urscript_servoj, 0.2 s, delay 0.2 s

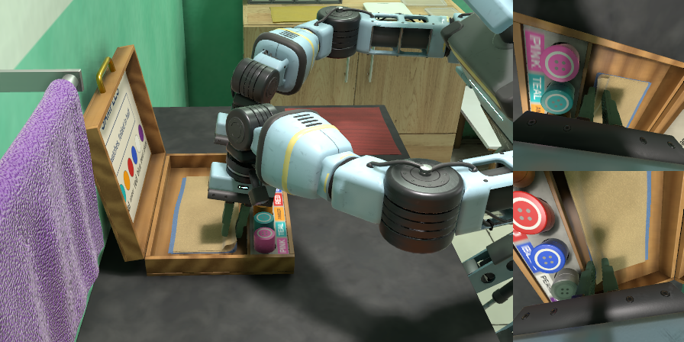R joints 126 13 -93 72 82 -82 -30, 642 -53 40, 20 0 -98, 98 0 20, 13. L joints 124 24 -91 77 -98 83 -35, 645 131 38, 19 0 -98, 98 2 19, 13. Torso joints 292. Base. Camera 623 975 680, -2 -85 -53, -100 2 0
servoj([2.1975, 0.2283, -1.6257, 1.2510, 1.4338, -1.4314, -0.5307]) # right
rq_move(225) # right
servoj([2.1723, 0.4196, -1.5881, 1.3524, -1.7156, 1.4419, -0.6112]) # left
rq_move(224) # left
set_torso([0.292])
set_base([0.000, 0.000, 0.0000])

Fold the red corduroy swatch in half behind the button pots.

servoj([2.2117, 0.2248, -1.6109, 1.2397, 1.4507, -1.4564, -0.5431]) # right
rq_move(218) # right
servoj([2.1888, 0.4216, -1.5785, 1.3536, -1.7040, 1.4608, -0.6150]) # left
rq_move(217) # left
set_base([0.000, 0.000, -0.0002])
